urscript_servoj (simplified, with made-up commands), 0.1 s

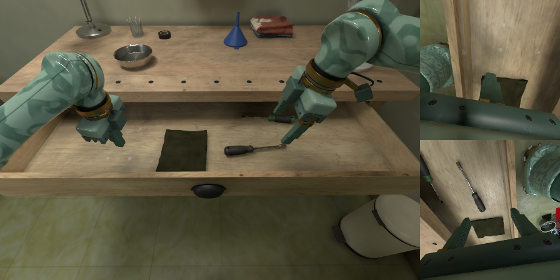R joints 112 49 -94 111 -110 93 124, 504 -175 946, 9 21 -97, -100 1 -8, 81. L joints 67 44 -48 110 120 -140 5, 509 248 872, 8 1 -100, 98 -17 7, 0. Torso joints 232. Base. Head 0 50. Camera 190 0 1261, 64 0 -77, 0 -100 0
right: servoj([1.9539, 0.8549, -1.6430, 1.9327, -1.9141, 1.6186, 2.1599])
right: rq_move(68)
left: servoj([1.1689, 0.7697, -0.8442, 1.9113, 2.0926, -2.4474, 0.0943])
left: rq_move(255)
set_torso([0.232])
set_base([0.000, 0.000, 0.0000])
set_head([0.0007, 0.8729])

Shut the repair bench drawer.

left: servoj([1.1747, 0.7522, -0.8662, 1.9704, 2.1113, -2.4649, 0.0355])
left: rq_move(254)
